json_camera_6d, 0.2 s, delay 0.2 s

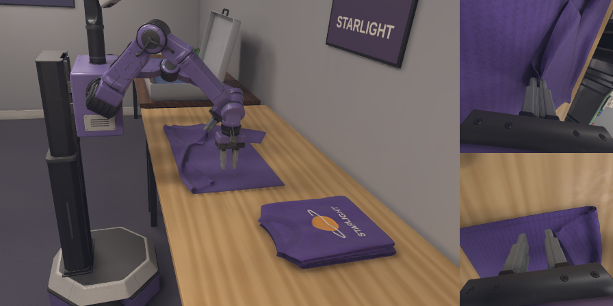R -5 42 1314, -6 91 42, -96 6 -28, 30. L -113 -117 1801, -66 73 14, -69 -53 -49, 3. Base. Camera 1494, 6 -90 -42
{"right": {"position": [-0.005, 0.042, 1.314], "rotation": [0.279, 0.420, -0.863, -0.958, 0.064, -0.279], "gripper": 0.030}, "left": {"position": [-0.113, -0.117, 1.801], "rotation": [0.284, 0.419, -0.863, -0.692, -0.533, -0.487], "gripper": 0.003}, "base": [0.000, 0.000, 0.000]}

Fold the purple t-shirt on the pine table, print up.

{"right": {"position": [-0.052, 0.059, 1.341], "rotation": [0.280, 0.414, -0.866, -0.958, 0.061, -0.281], "gripper": 0.044}, "left": {"position": [-0.113, -0.117, 1.801], "rotation": [0.284, 0.419, -0.863, -0.692, -0.534, -0.487], "gripper": 0.003}, "base": [0.000, 0.000, 0.000]}
